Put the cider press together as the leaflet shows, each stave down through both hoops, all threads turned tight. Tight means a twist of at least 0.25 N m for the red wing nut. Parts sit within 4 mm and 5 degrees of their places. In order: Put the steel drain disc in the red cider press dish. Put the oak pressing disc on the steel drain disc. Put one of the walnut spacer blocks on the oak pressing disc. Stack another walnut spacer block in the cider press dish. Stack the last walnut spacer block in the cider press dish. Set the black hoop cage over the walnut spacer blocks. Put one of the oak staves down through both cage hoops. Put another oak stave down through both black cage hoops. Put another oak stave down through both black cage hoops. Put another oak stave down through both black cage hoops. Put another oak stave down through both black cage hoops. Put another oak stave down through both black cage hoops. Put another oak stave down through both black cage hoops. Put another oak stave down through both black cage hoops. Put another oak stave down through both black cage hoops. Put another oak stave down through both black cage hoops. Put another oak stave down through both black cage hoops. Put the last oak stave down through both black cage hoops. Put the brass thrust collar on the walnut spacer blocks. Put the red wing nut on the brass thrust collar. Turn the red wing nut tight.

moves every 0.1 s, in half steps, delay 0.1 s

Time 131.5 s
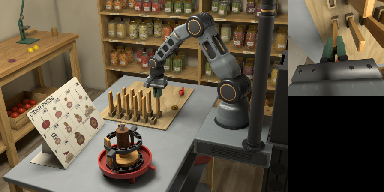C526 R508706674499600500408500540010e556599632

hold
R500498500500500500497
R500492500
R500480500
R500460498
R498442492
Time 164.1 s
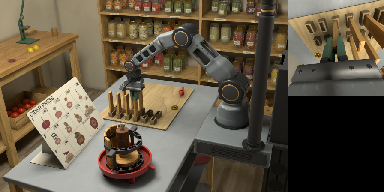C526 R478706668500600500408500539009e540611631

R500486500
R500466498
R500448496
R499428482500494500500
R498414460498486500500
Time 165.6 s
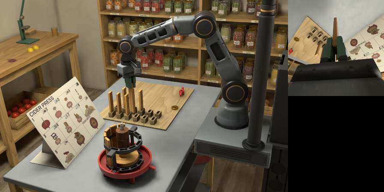C526 R476664614502600497422500437009e556592606

R496476372502438504500
R496480376500450504500
R497486396500466502500
R496494426500480500500
R496498460
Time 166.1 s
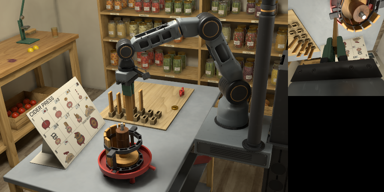C526 R475658584500600501457501410009e558592597

R499500484
hold
hold
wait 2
R500502502500498502500
R500508502
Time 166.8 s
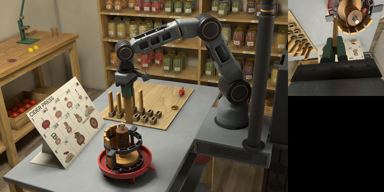C526 R475658581500600500459500409009e557592595

R500522502
R500538502
R500550502
R500556500
R500558500
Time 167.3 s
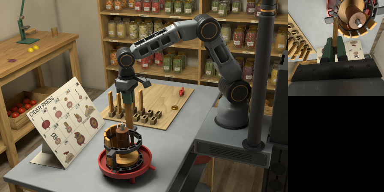C526 R475667581500600500460500409009e556593595

R500564500
R498570500
R498574500
R498574500
R498568502
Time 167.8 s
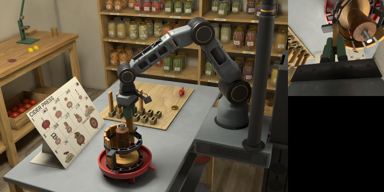C526 R475685581500600500460500409009e550596594

R498556502
R498546502
R498532500
R498520500
R498508500
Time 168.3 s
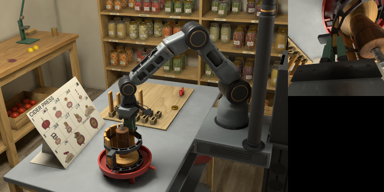C526 R475697581500600500460500409009e545599593

hold
hold
R498500500500500500500
hold
hold
hold
R500500500
hold
hold
hold
R500500500500500500509
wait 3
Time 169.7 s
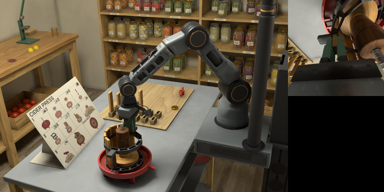C526 R475697581500600500460500409009e545600593

hold
hold
R500498500
R498490502
R496476504
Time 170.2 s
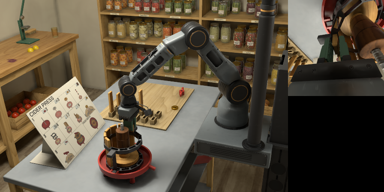C526 R475697581500600500460500409018e545600593

R495450512
R491428526502500502500
R485418555502500506500
R474422583502500508530
R465436606504500508500
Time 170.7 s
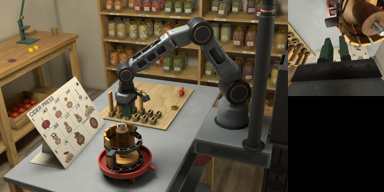C526 R472681589497600501460500409018e550596596

R460452620506500510500
R456466628507500514500
R456478630507500516500
R456490630507500516500
R456500628507500516500
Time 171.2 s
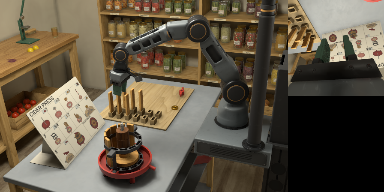C526 R462671621487599505460500408039e550596606

R454508632507498516500
R454518632509498516500
R456528628509500516500
R458536624507500514500
R458546622505500514500
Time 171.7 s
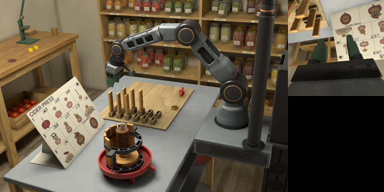C526 R451675654474596511461500408048e542603618

R460556618505500514500
R463568606507500512500
R470572588504500508500
R479564561502500506500
R488544533
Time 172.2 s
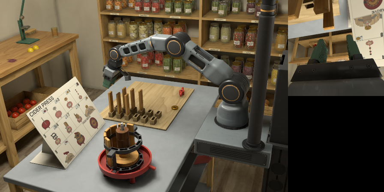C526 R443690681466593514461500408048e532621633

R495522512
R496508502
hold
hold
R502504498
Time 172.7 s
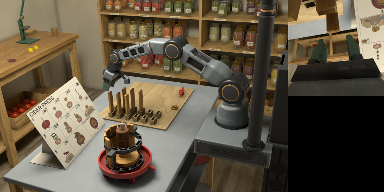C526 R441695684465593514461500408048e530626636

R504512500
R504524502
R504538502502500498500
R502542502
R502540500
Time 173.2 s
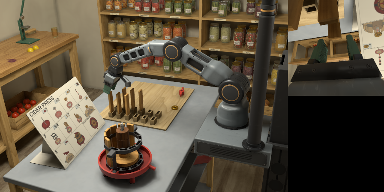C526 R442700684466593515461501408048e530627636

R502530500
R500516500500500500494
R500506500
hold
R500500500
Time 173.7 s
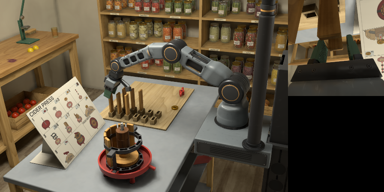C526 R443706684466593515461501408048e529630637

hold
R500500500500500500494
hold
R500500500500500500494
hold
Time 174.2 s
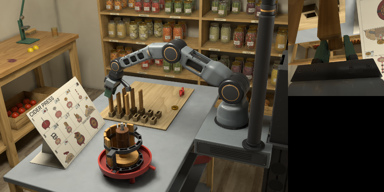C526 R442706684466593515461501408032e529630637

R500500500500500500494
hold
R500500500500500500494
R500498500
R500490500
R500478500
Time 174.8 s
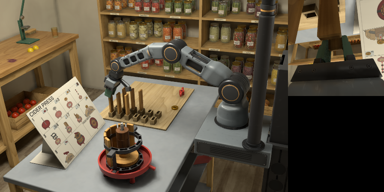C526 R442706684466593515461501408029e529630637

R502456496
R502436490
R505418470
R509408447
R516406421500500502500
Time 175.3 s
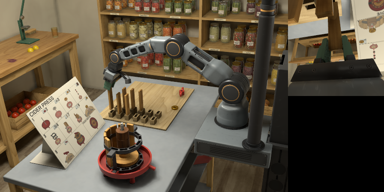C526 R443691680466593515461501408029e531623634

R521416403500500502500
R527424389500500502500
R530432384500500502500
R536440380500502504500
R538446380
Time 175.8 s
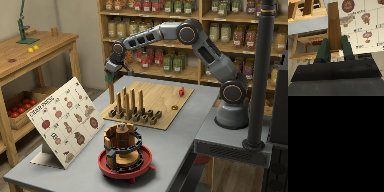C526 R449670654463591516461501408029e543603619

R542452376
R544456376500500500500
R546462374
R546466374
R548474372498502498500
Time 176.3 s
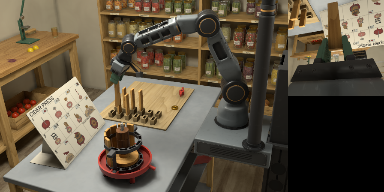C526 R460658621462591517460501408029e559591605

R548480372498502496500
R548486372498500496500
R550490369498500496500
R548498370498500496500
R546504370498500496500
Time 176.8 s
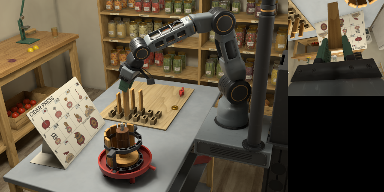C526 R472653588464592517459501409029e571587598

R544512372498500496500
R540518384
R532520408498500498500
R519516441
R507508472
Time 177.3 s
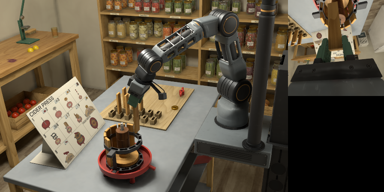C526 R482657560465592517459501409029e572587591

R502504490
hold
hold
R498502500
R498508500
R496522500500500498500
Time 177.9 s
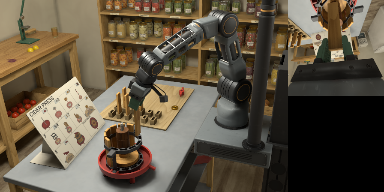C526 R482658558466593516459501409029e571588590

R498538502
R498548502
R500548500
R500536500
R500520500
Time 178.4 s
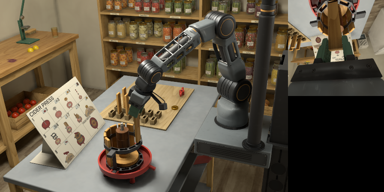C526 R482667558467593516459501409029e568589588

R500508500
hold
hold
hold
R500512500
R500526500
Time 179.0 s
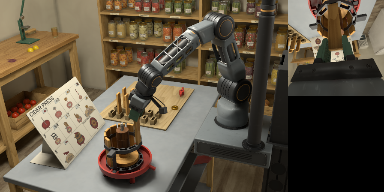C526 R482670558467593516459501409029e567589588

R500550500
R500568500
R500580500
R500578500
R500566500
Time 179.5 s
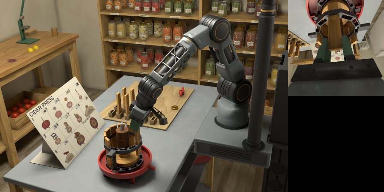C526 R482684558467593516459501409029e561592585

R500556502
R500538500
R500522500
R500510500
hold
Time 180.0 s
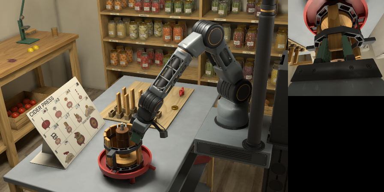C526 R482696558467593516459501409029e556595582

hold
R500500500
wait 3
R500500500500500500510
R500500500500500500509
hold
hold
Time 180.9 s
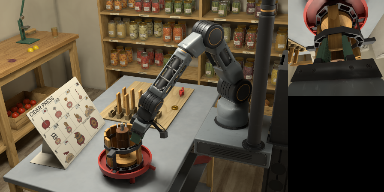C526 R482696558466593516459501409034e556595582

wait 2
R500496500
R504490500
R512474499
R520450505498502500500
R527430519498506498500
